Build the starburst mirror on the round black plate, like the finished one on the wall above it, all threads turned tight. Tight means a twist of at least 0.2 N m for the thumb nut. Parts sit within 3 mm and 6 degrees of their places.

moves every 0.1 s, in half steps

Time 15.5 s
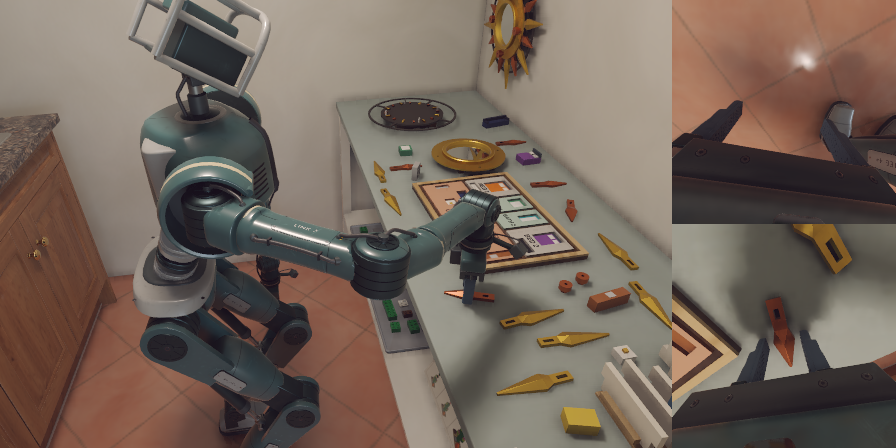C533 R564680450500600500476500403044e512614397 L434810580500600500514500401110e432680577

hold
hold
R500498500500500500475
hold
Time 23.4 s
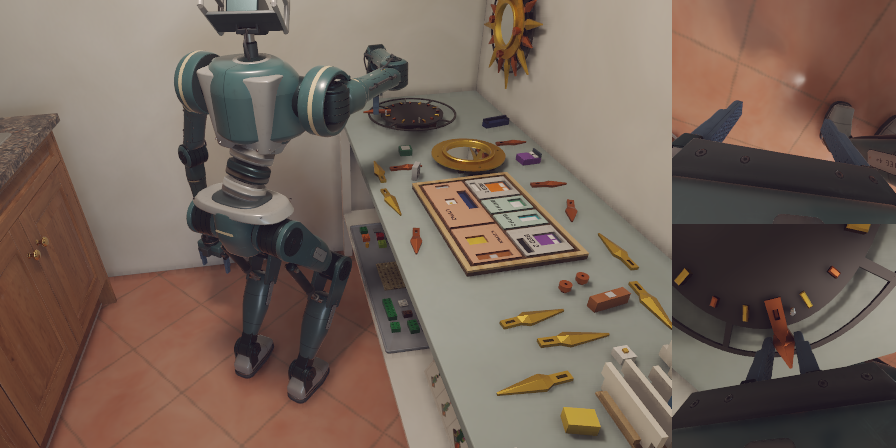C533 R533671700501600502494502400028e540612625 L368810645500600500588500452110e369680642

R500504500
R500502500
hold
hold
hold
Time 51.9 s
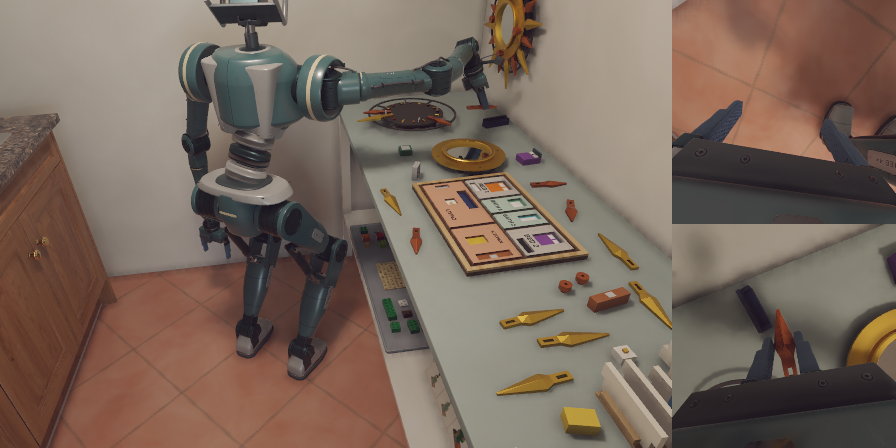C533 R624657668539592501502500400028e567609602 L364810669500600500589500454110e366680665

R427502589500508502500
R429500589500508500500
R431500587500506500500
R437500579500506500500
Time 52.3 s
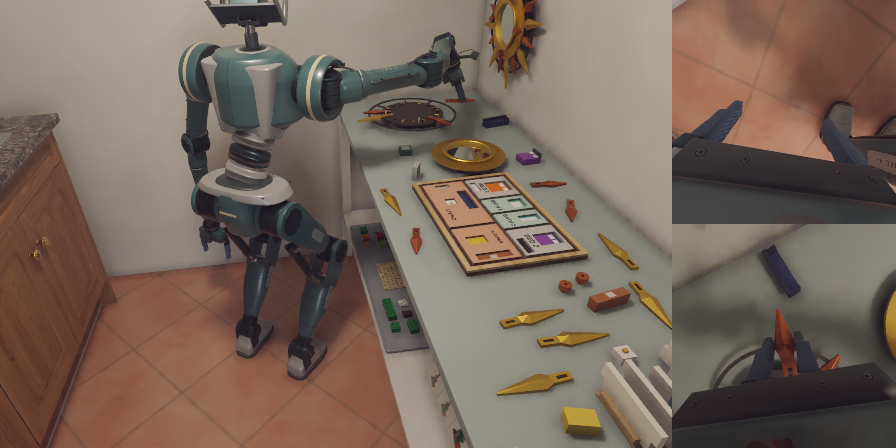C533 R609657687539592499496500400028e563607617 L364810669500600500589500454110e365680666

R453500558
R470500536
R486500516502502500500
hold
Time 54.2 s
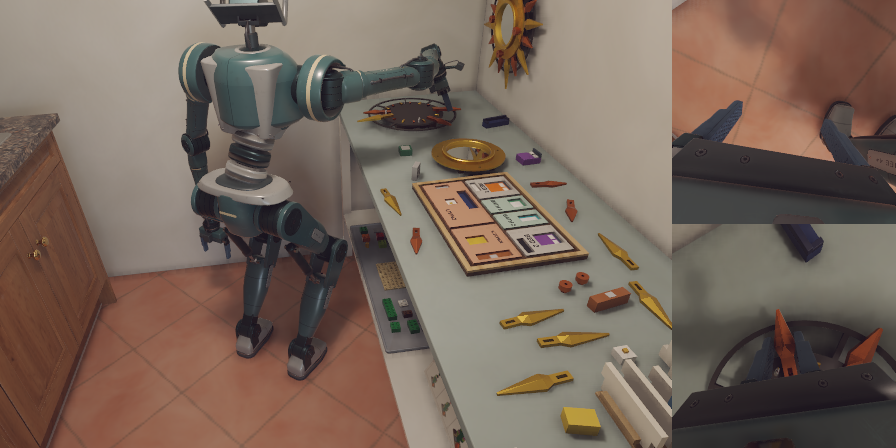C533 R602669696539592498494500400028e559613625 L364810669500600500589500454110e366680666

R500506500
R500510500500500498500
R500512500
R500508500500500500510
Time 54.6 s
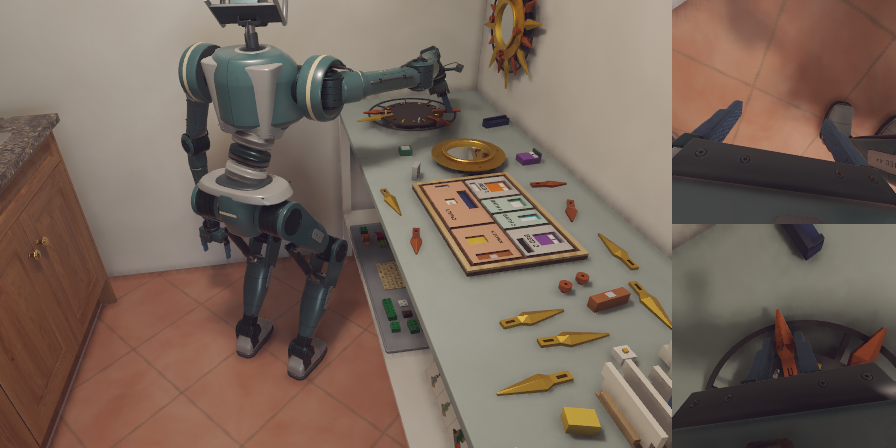C533 R602670696540592497494500400029e559613625 L364810669500600500589500454110e366680666

hold
hold
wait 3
R500488500
R500472500
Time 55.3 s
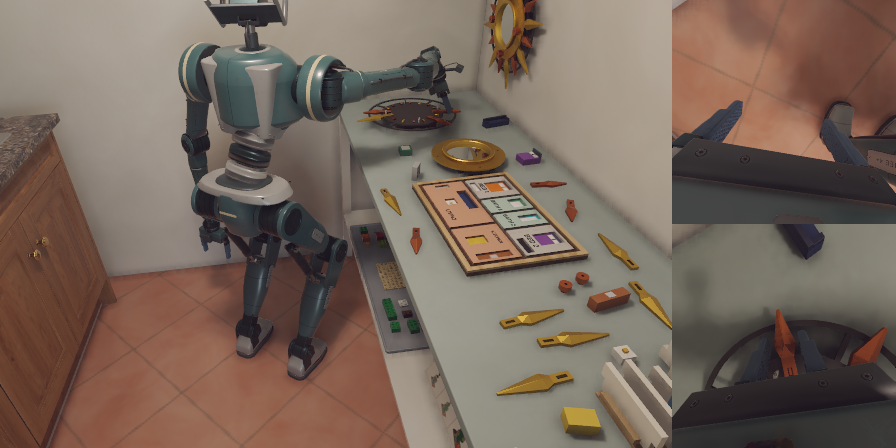C533 R602670696539592497494500400038e559613625 L364810669500600500589500454110e366680666

R498450496502502500500
R494440488502504502509
R484450466504510504500
R469468442506516508500
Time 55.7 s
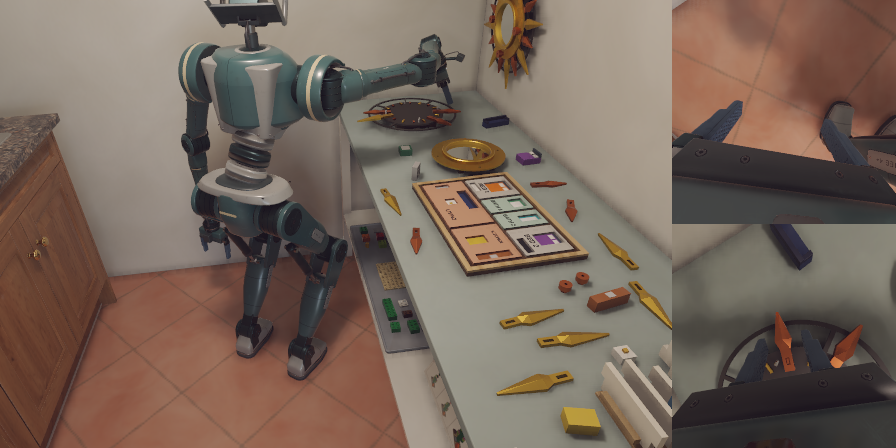C533 R600659693538592498490501400047e561609621 L364810669500600500589500454110e366680666

R457486416510524510500
R449496402512530512500
R443504395510532516500
R443504393508532516500
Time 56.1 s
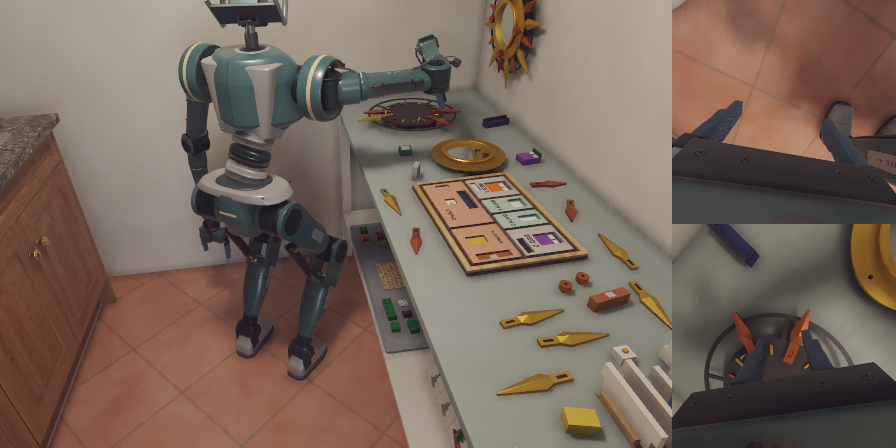C533 R590658674530595499471508405047e568609600 L364810669500600500589500454110e366680665

R443504393508532516500
R443502393508534516500
R441502393508534516500
R441502393506534516500
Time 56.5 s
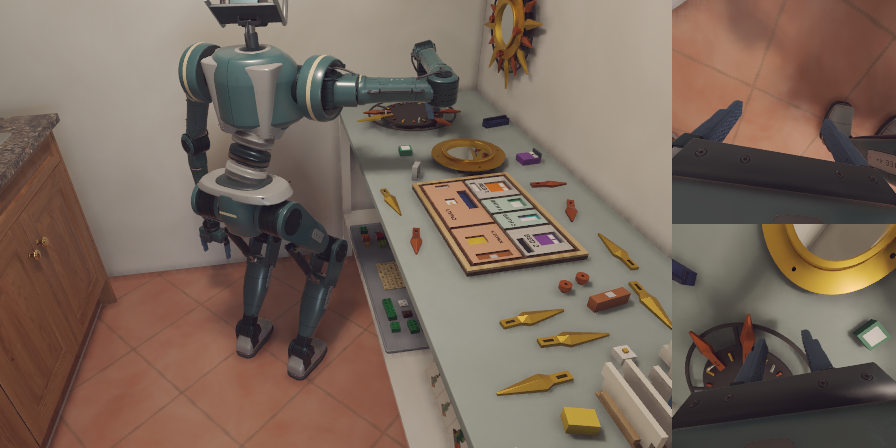C533 R578658652521598499449510415047e568610578 L364810669500600500589500454110e366680665

R443502393504532516500
R443502395504532516500
R443502395504534516500
R443502395502534516500
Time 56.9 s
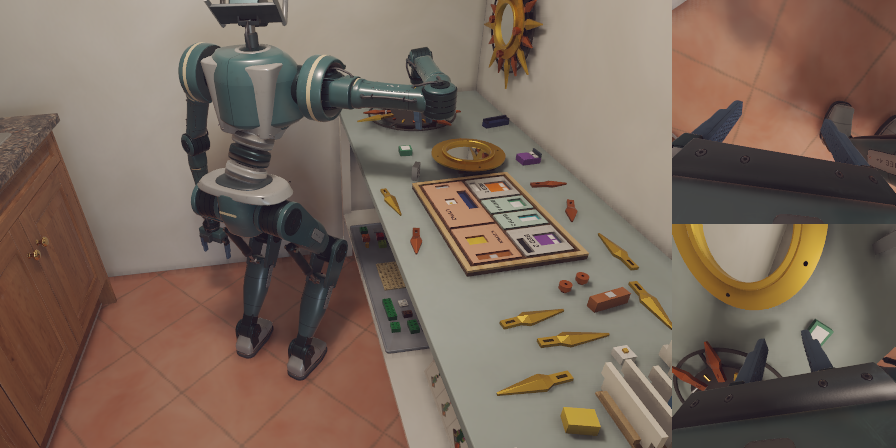C533 R566658630511599500430507429047e561609555 L364810669500600500589500454110e366680665

R445502399502532514500e443500399
R449502406502530514500e439504409
R461502430500524512500e447508432
R476500454500516508500
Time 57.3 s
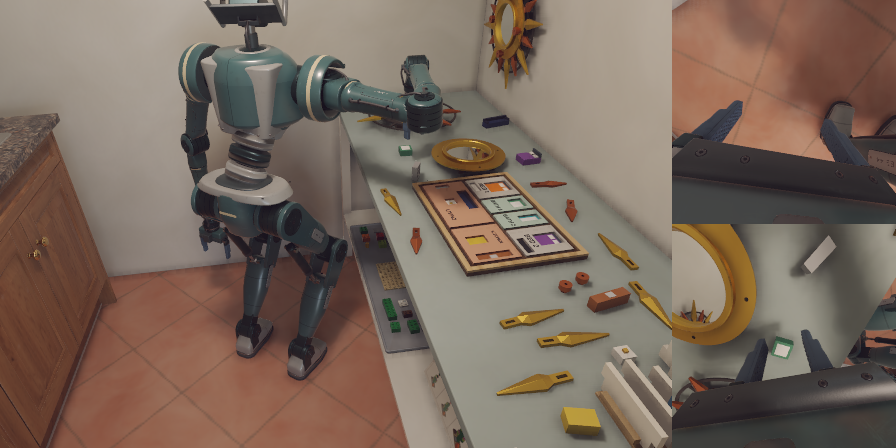C533 R556658611502600500416502445047e549610537 L364810669500600500589500454110e365680666

R490500480
R496500494
hold
hold
B499500499
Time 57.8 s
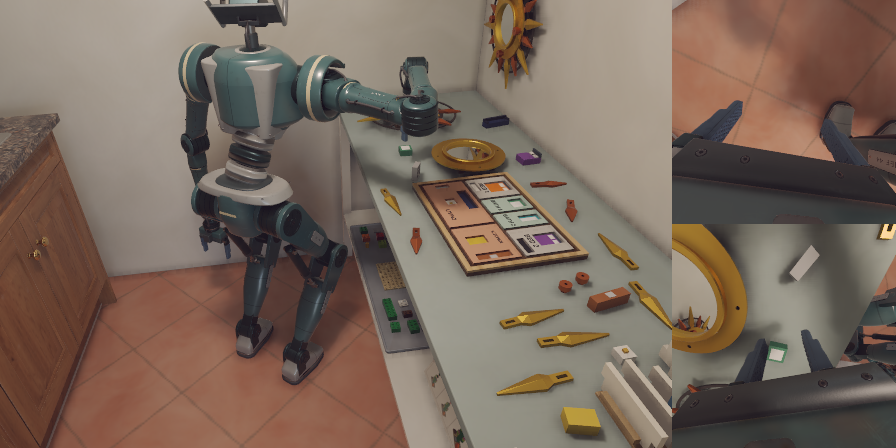C533 R554658609500600500415501448047e547610534 L364810669500600500589500454110e365680666

B493501490
B482502474
B469505456
B460506442
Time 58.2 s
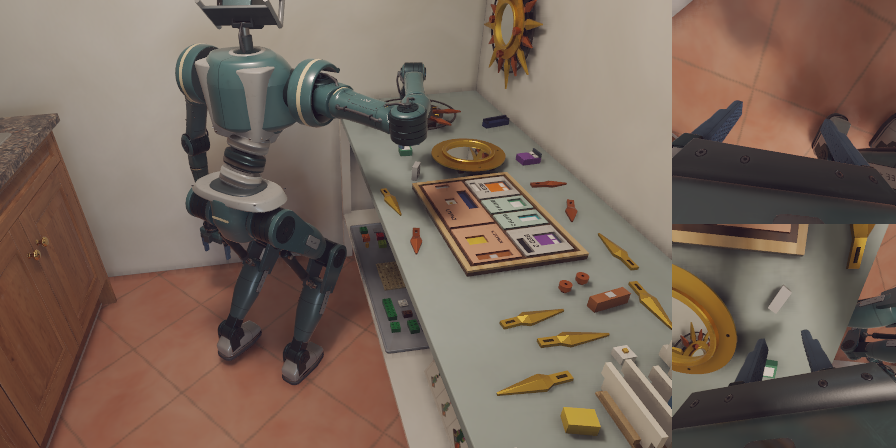C533 R549658591500600500410500456047e538610522 L365810668500600500584500446110e365680665

B456507436
B457507437
R500500500 B462507444
B472505458
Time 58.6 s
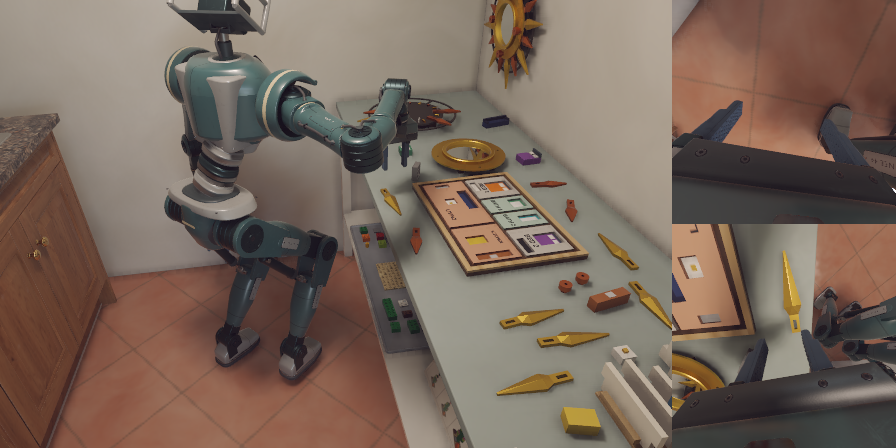C533 R534658557501600500404501472047e510610490 L366810665500600500574500432110e366680662

B484502476
hold
hold
hold
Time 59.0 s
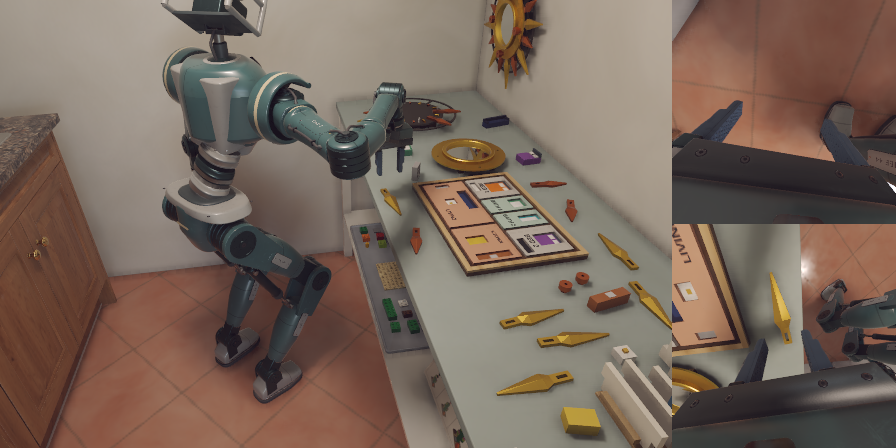C533 R531658553501600500403501474047e503610484 L366810665500600500572500430110e366680662

hold
hold
R502510500
R502526498
R502548498
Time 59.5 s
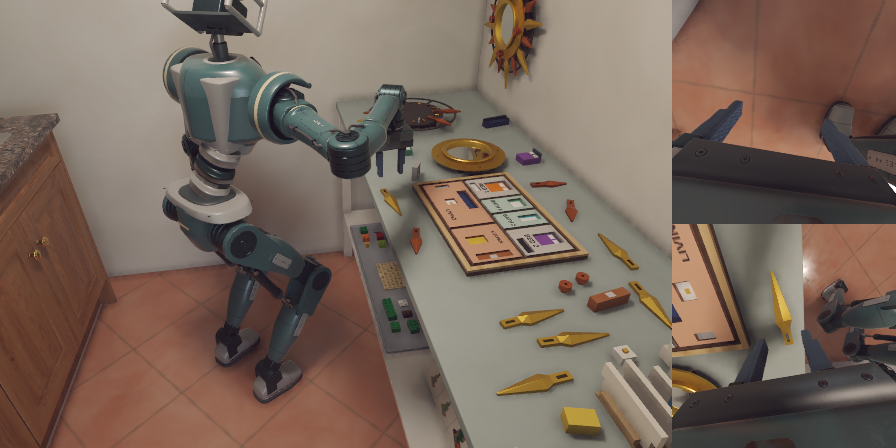C533 R532660553500600500403500474047e503610484 L366810665500600500572500430110e366680662

R502568498
R502578500
R500574500
R500556500
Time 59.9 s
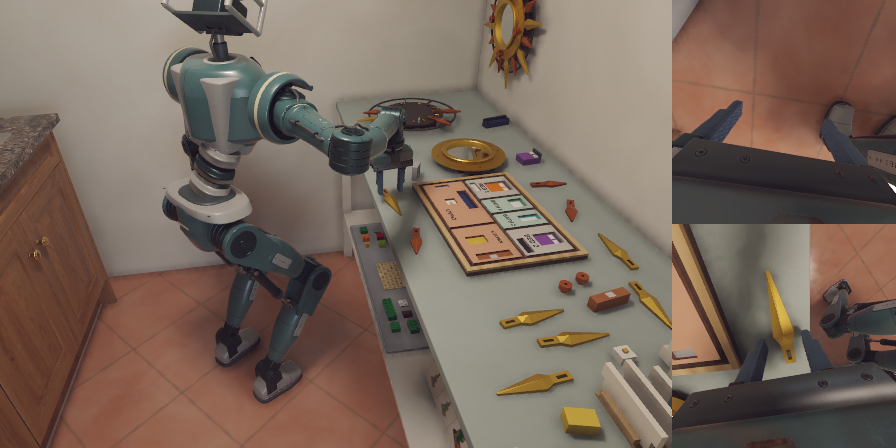C533 R532675553500600500403500474047e504608484 L366810665500600500572500430110e366680662

R500536500
R500516500500500500500
hold
hold
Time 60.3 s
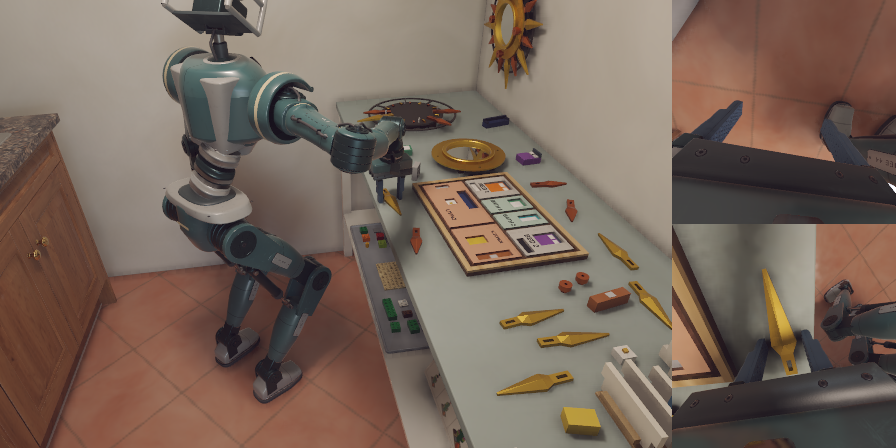C533 R532680553500600500403500474047e505608485 L366810665500600500572500430110e366680662

R500500500500500502475
hold
R500500500500500500500
hold
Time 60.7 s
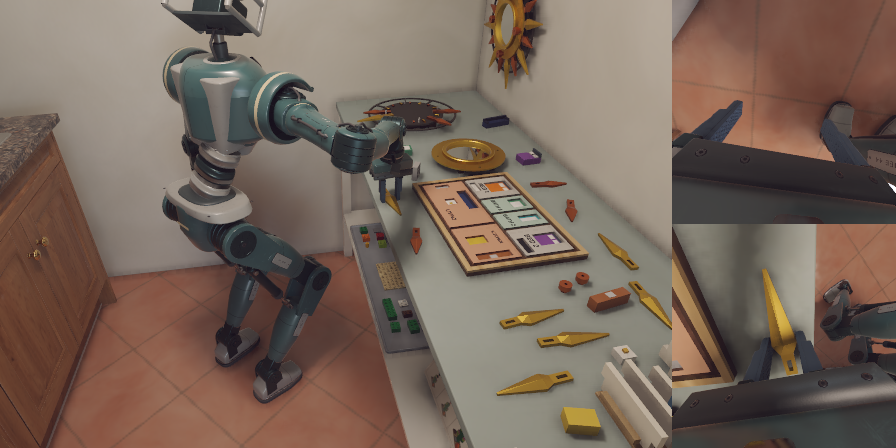C533 R532680553500600500403500474033e505608485 L366810665500600500572500430110e366680662

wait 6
R500500502
hold
hold
hold
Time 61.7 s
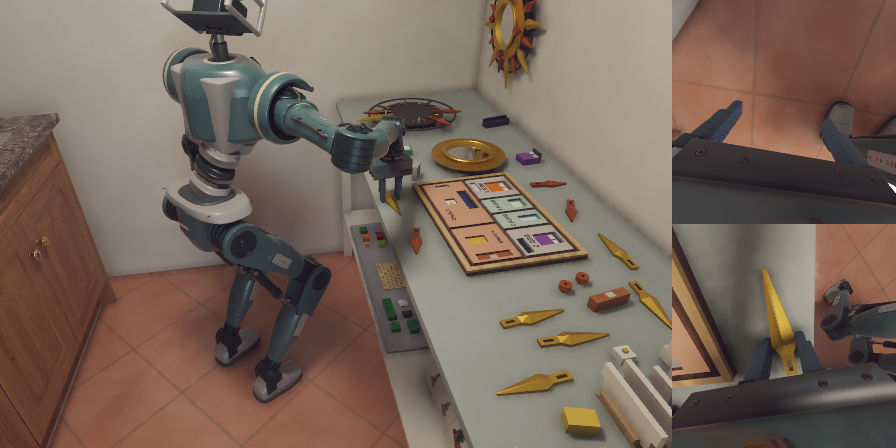C533 R532680553500600500403500474033e505608485 L366810665500600500572500430110e366680662

R502486500e496508498
R502468500
R500440500
R500418500
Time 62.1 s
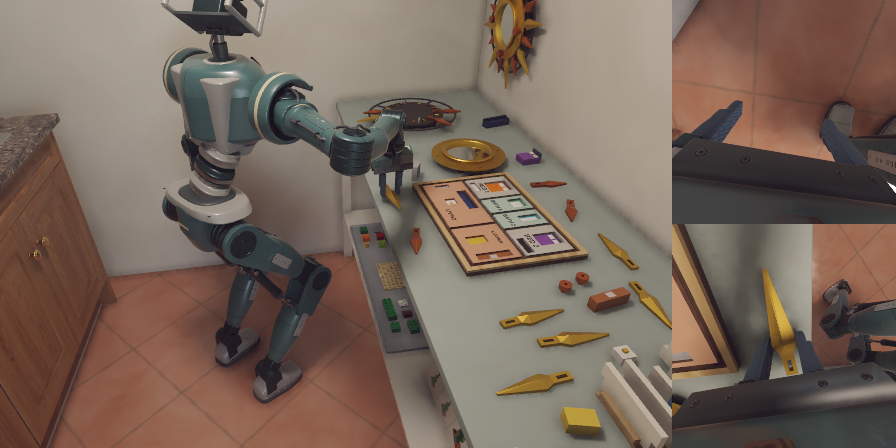C533 R532674553500600500403500474033e504609484 L366810665500600500572500430110e366680662

R500414508
R502424520500502500500
R506450548500508500500
R513476578498514500500
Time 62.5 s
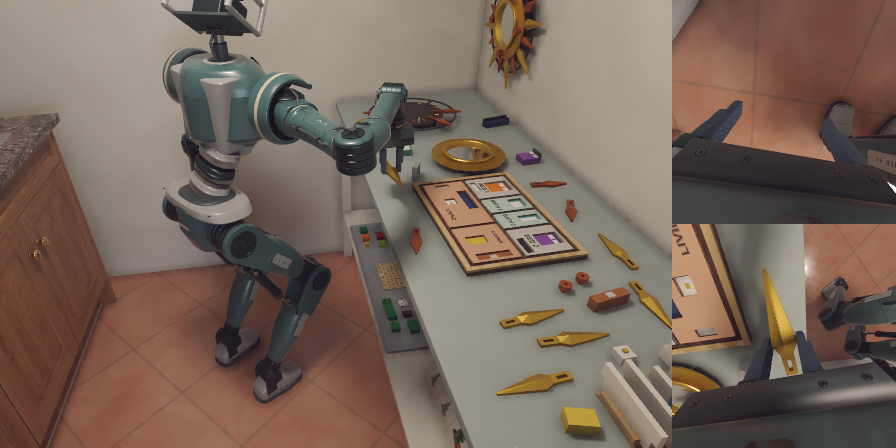C533 R533658558500600500403500477033e508609487 L366810665500600500572500430110e366680662

R517492602498518502500
R517498616500520500500
R517500620502522500500
R517500622502522500500e577500611
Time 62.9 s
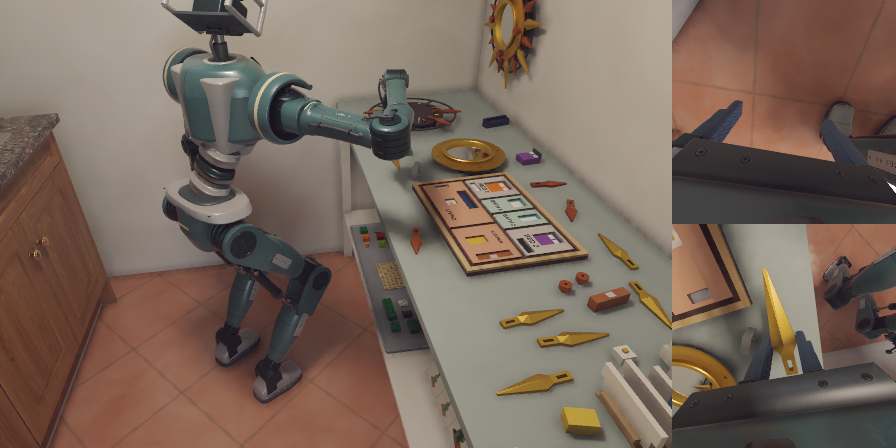C533 R537657580500600499400500491033e528610507 L366810665500600500572500430110e366680662

R519500622500522500500e561494615
R519500622500522498500
R519500620500522498500
R519500620502520498500
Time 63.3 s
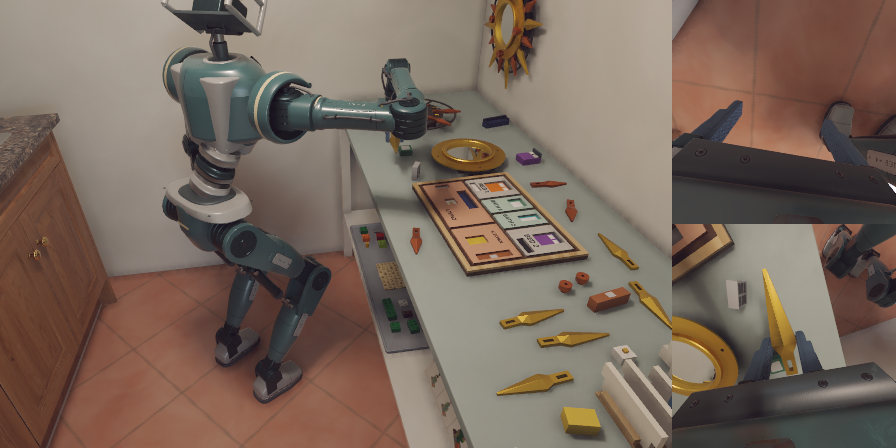C533 R541657606500600499400500507033e540609532 L367810665500600500572500430110e367680661

R519500622502520500500
R519500622502522500500
R519500622502522498500
R519498620502522498500e487490618
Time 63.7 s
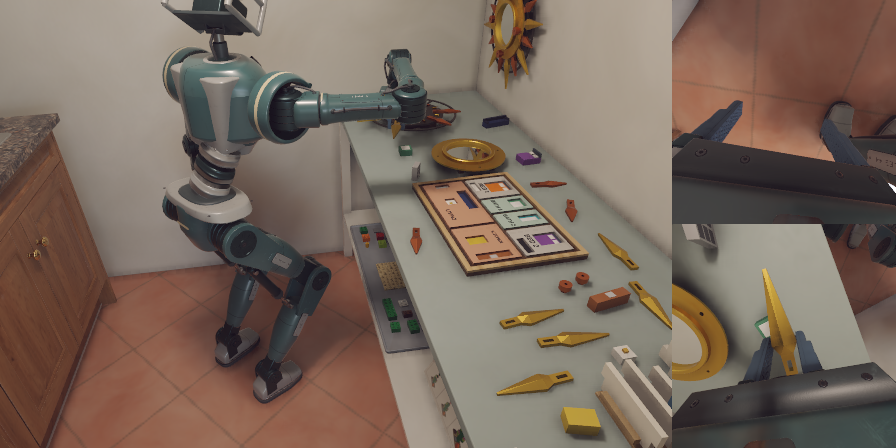C533 R545658631500600499403500522033e543610557 L366810665500600500572500430110e367680661

R521498620502520498500
R521498620500520498500
R521500618500520498500
R519500610502520498500
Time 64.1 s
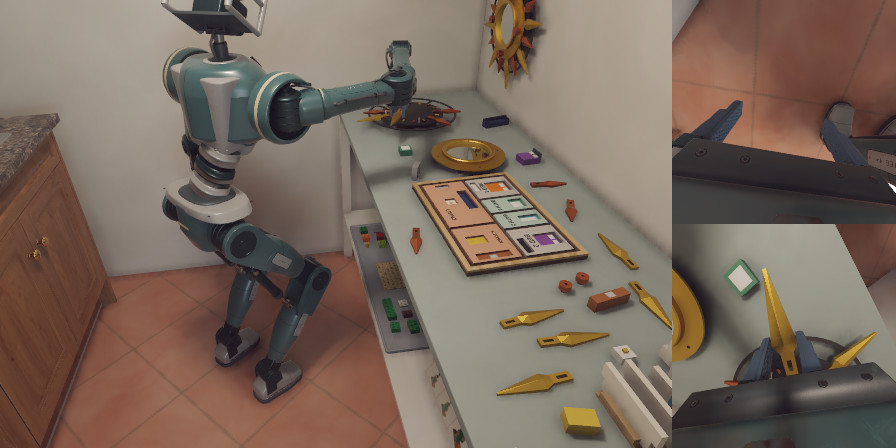C533 R548657656500600499407500537033e536608583 L366810665500600500572500430110e366680662

R515500582502514498500
R512498552502508498500
R508498524
R504500506502502500500
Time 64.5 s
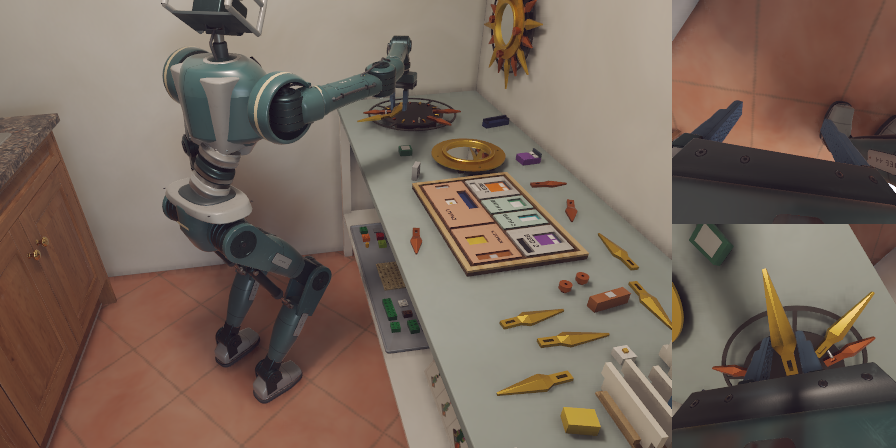C533 R550657669500600500410500543033e527607598 L366810665500600500572500430110e367680662

hold
R502500498
R502502500
R504508496498500500500
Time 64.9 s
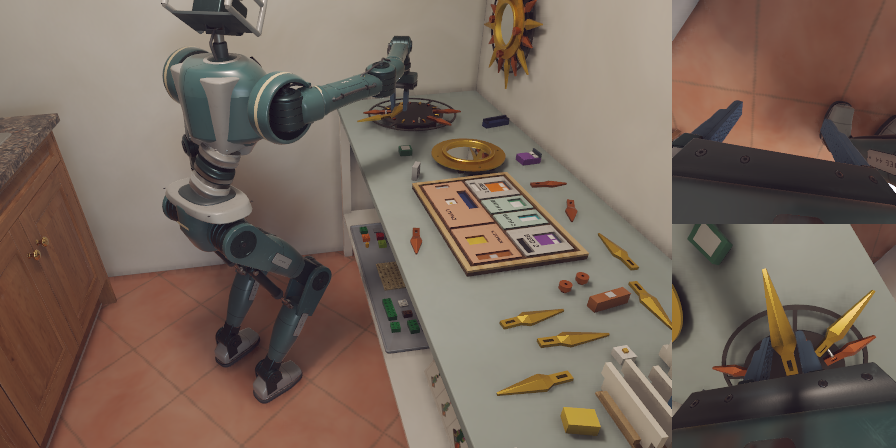C533 R551657669500600500410500544033e528607597 L366810665500600500572500430110e367680662

R506520492
R506540492
R504554494
R502548496
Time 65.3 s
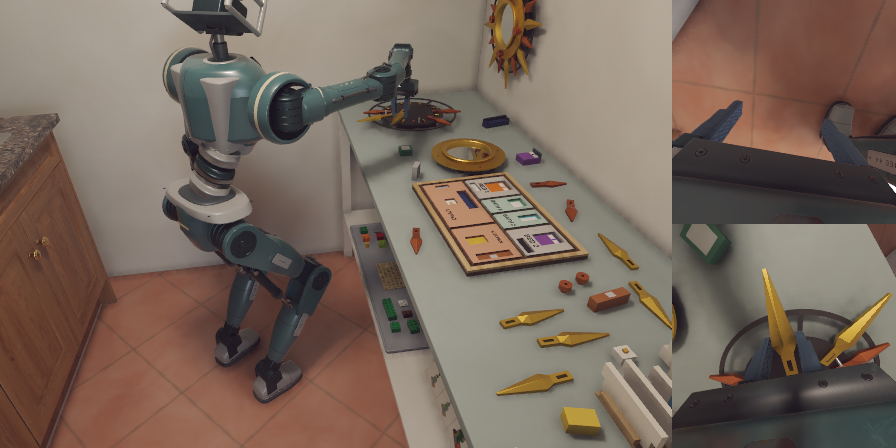C533 R552665667500600499410500544033e528611597 L366810665500600500572500430110e367680661

R502532498
R500516500
hold
hold
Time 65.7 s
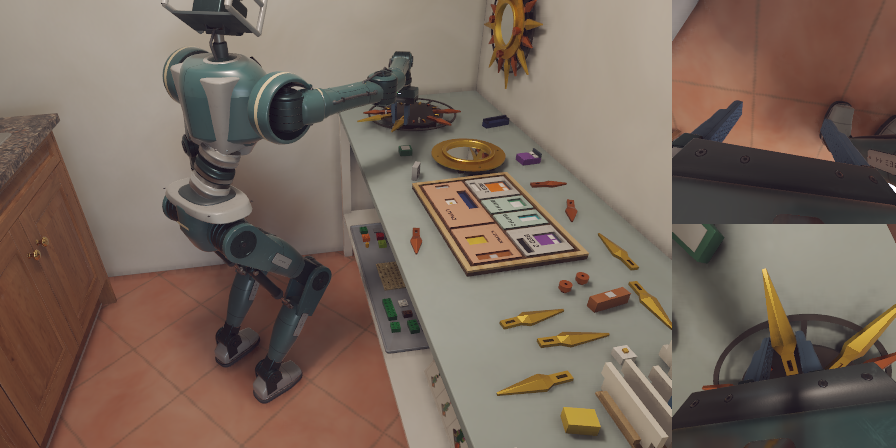C533 R552670667500600499410500544033e529613596 L366810665500600500572500430110e367680661

hold
hold
R500500500498500498500
R500500502
R500502502498502498500
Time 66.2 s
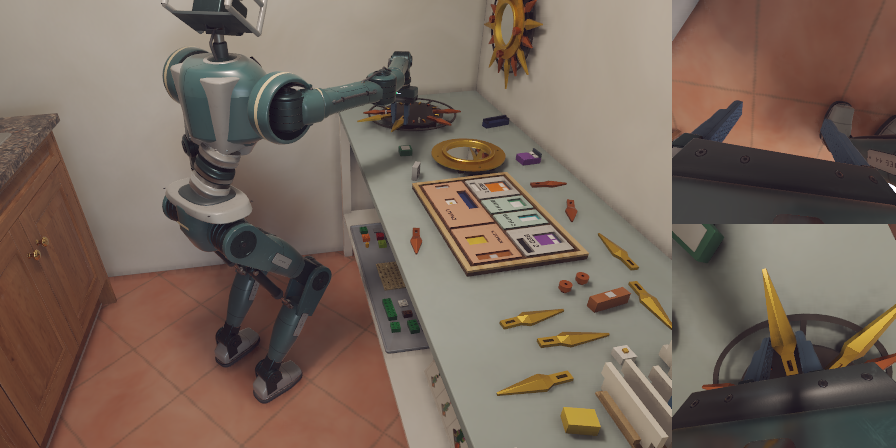C533 R552670667501600498410501544033e528613597 L366810665500600500572500430110e367680661

R500504500500502498500
R500508500
R500510500
R500510500
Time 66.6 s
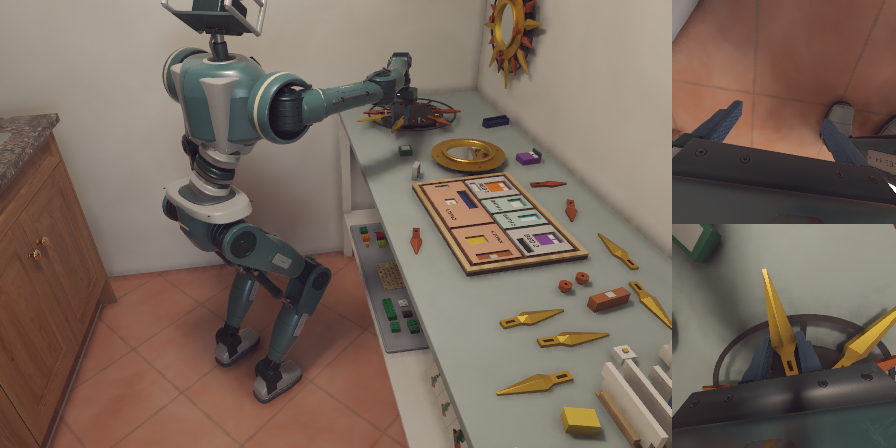C533 R552671667502600499411502545033e528613597 L366810665500600500572500430110e367680662

R500510500500500500510
R500508500
hold
hold
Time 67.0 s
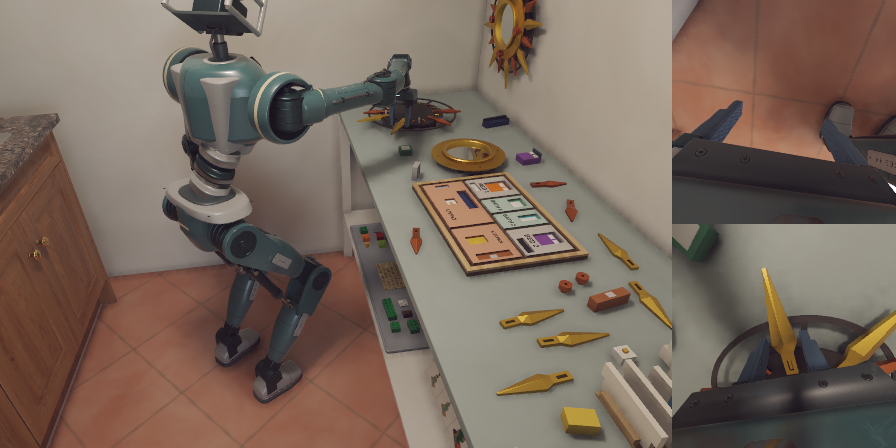C533 R552672667502600499411502545043e528614597 L366810665500600500572500430110e367680661

hold
hold
R500486500
R500470500
R504446496500502498500
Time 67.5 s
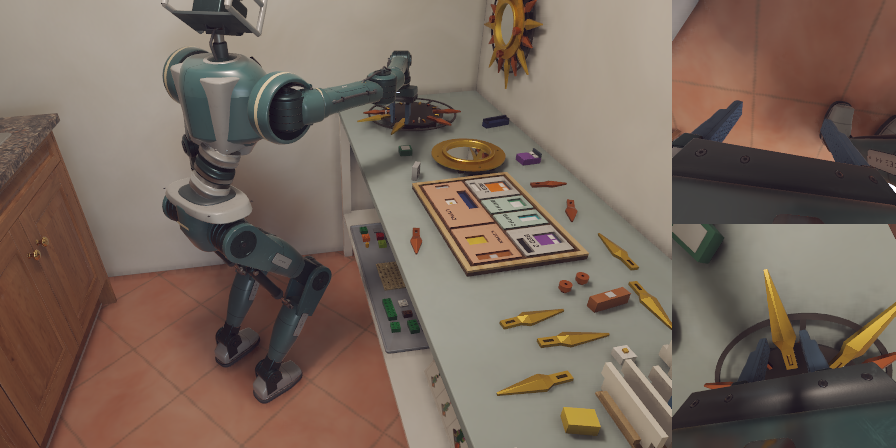C533 R552668667502600499411502545043e528613597 L366810665500600500572500430110e367680662

R514434488500506498500
R538444470500516492500
R564468451502526486500
R583488433504534482500
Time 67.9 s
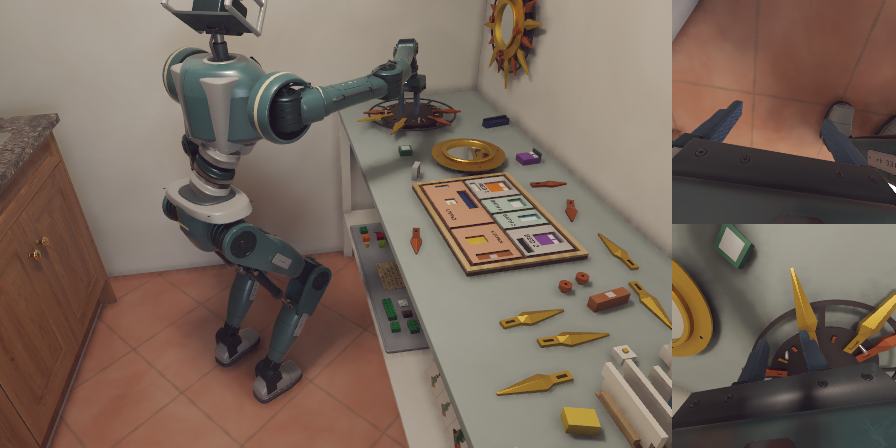C533 R561658660509600499418508557043e532607591 L366810665500600500572500430110e367680661

R595496423506538480500
R599498419508540480500
R599498421510540480500
R599500421512540480500
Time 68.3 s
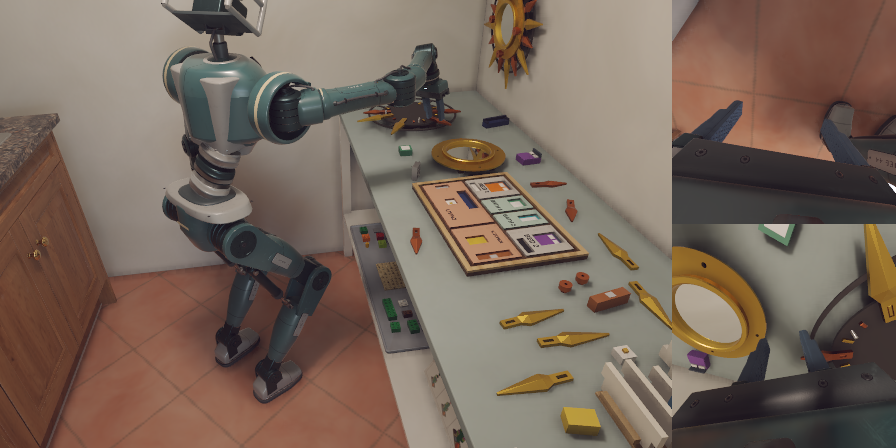C533 R582658643524597500439515578043e539607576 L366810665500600500572500430110e367680661

R599500419512538478500
R599498419514538478500
R599498421516538480500
R599498421518538480500
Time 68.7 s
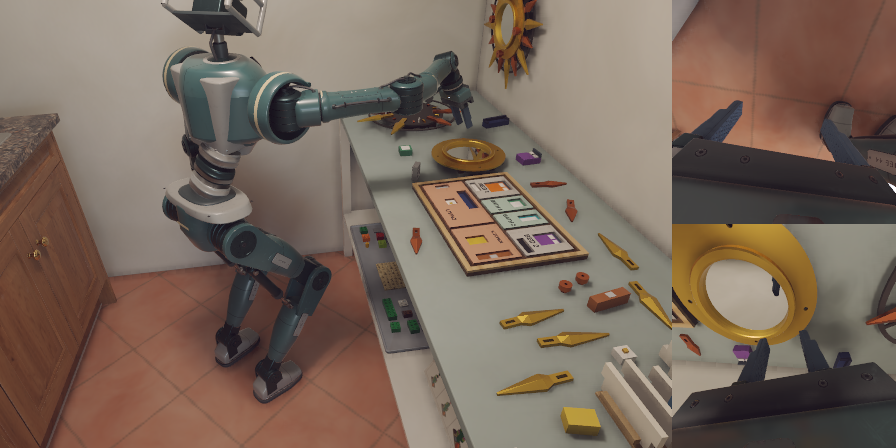C533 R602657626538592501466513593043e542608563 L366810665500600500572500430110e367680661

R599498421518538480500
R595496421520536480500
R587496427520532482500
R567498445514524486500
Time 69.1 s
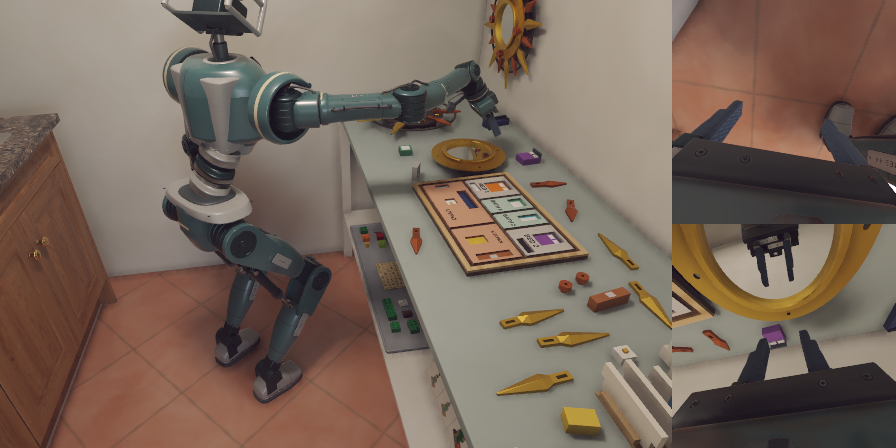C533 R621657610551586502491503600043e543609554 L366810665500600500572500430110e367680661

R544500466510514490500
R520500486504506494500
R506498494
hold
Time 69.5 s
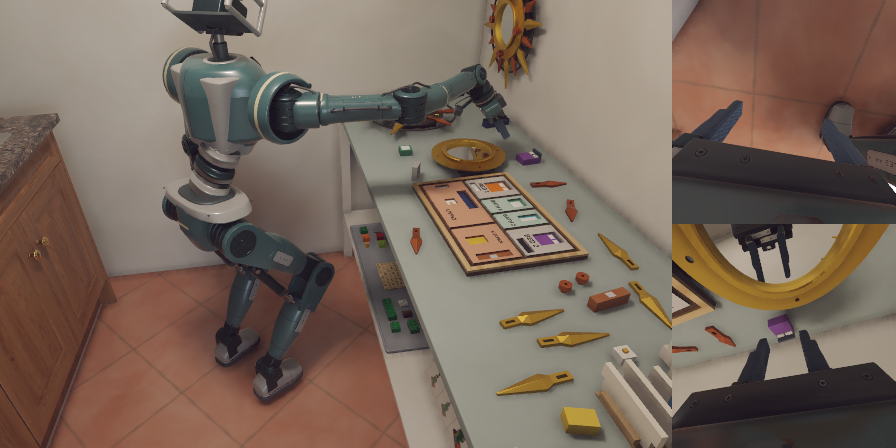C533 R625657607554584502496500600043e543610553 L366810665500600500572500430110e367680661

hold
hold
B500497500
B499492500
B497486500
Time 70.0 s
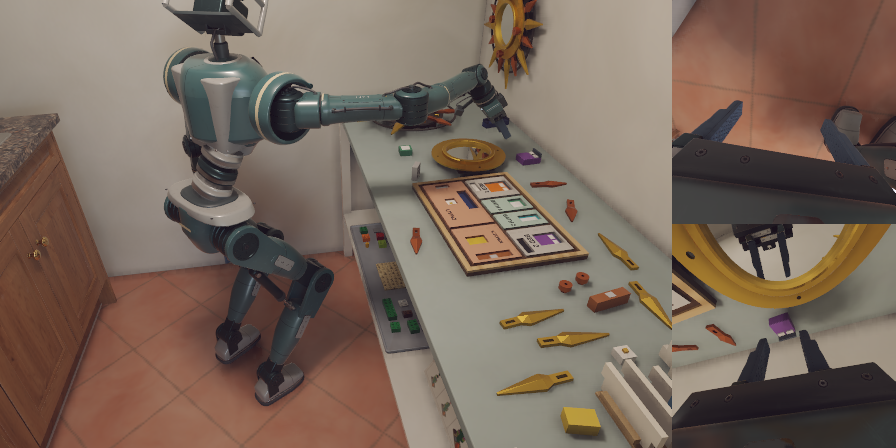C533 R626657605554584502496500600043e544610552 L368810664500600500572500430110e367680661

B496480500
B495475501
B494471501
B493467500
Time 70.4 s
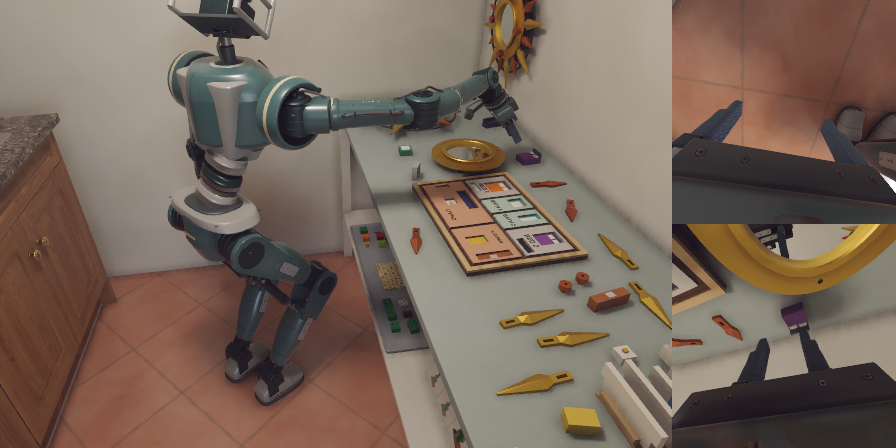C533 R632657597554584502495500600043e549610544 L374810654500600500572500431110e373680652

B493465500
B493463500
B492463501
B492463500
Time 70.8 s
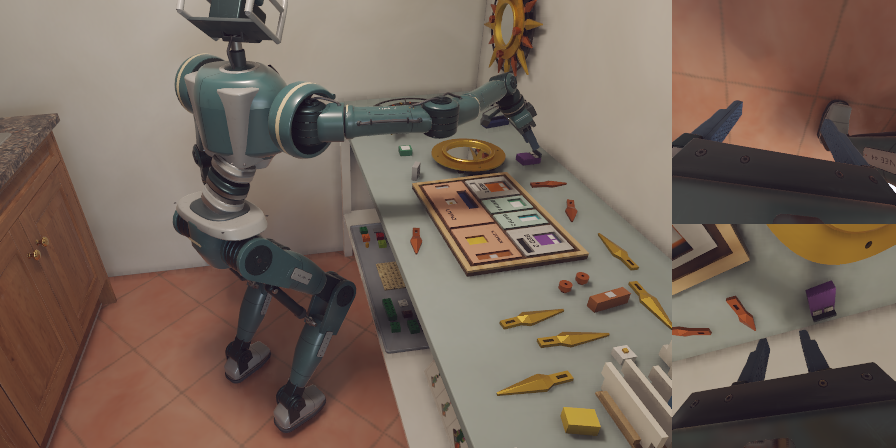C533 R641657584554584502495500600043e558610531 L383810641500600500572500431110e382680639

B492465500
B493467500
B494470501
R500500500 B495474500
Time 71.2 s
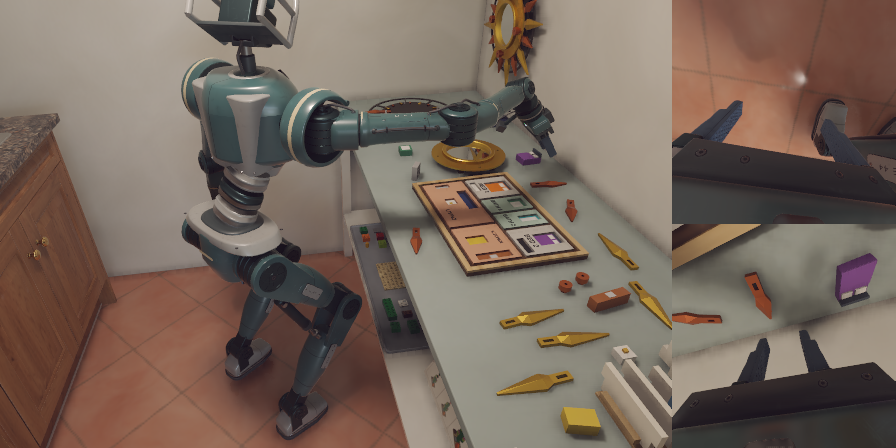C533 R649657572554584502495500600043e566610519 L390810630500600500572500431110e390680627

B496479500
B497484500
B498490500
hold
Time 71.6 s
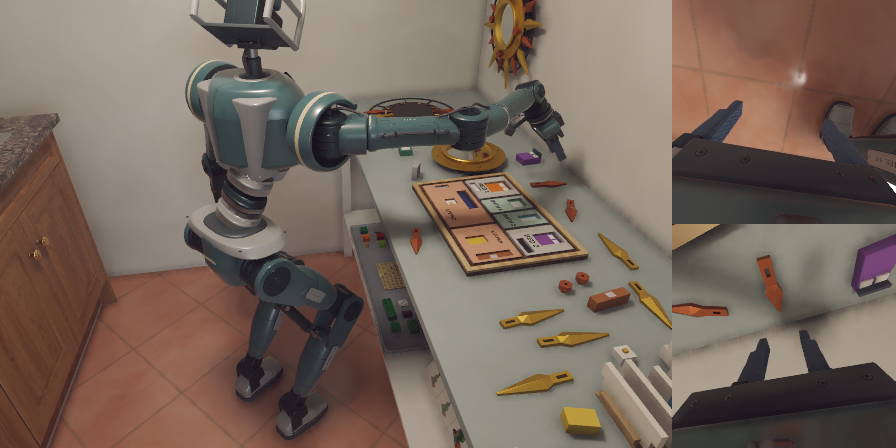C533 R653657567554584502495500600043e570610513 L394810625500600500572500431110e394680621

hold
hold
R500508498500500508500
R500520496500502518500
